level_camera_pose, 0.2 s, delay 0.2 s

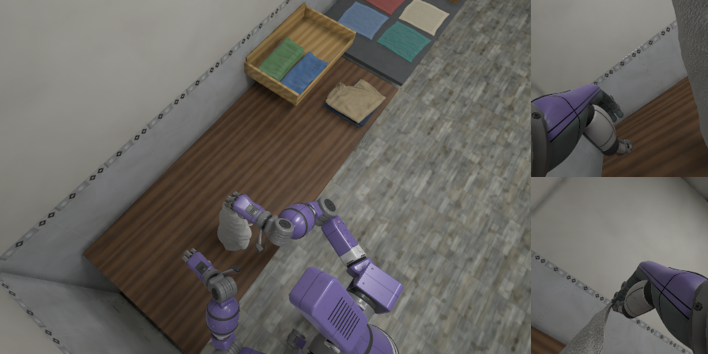R -109 1071 374, -58 68 44, -55 -73 41, 0, tips 15 44 123, 23 49 125, 7 48 126, -12 47 122. L -241 1270 216, -31 91 27, 70 41 -59, 44, tips 15 -17 124, 21 -76 125, 4 -76 125, -12 -77 122. Base. Camera 1583, 2 91 41, 100 -2 0
R473768344442568544445427541000t500500500i500500500m500500500r500500500 L440818304469591527570541441044t500500500i500500500m500500500r500500500 B500500500

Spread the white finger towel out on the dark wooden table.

R472768343442568545446427542000t504528486i495480490m498490495r500501500 L440818304469591528570541442045t500501500i500499500m500499500r500499500
